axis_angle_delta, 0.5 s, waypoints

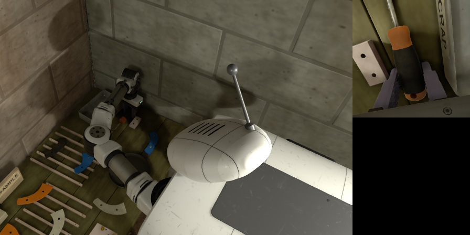R 693 -445 13, 1 0 -100, 100 -5 1, 33. Base. Camera 83 434 1237, 26 -60 -76, -87 -49 9

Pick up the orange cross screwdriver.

position: 0.1 0.0 2.6; rotation: 0.01 0.36 0.93 0.6; gripper: 3.1
base: 0.0 0.0 0.0
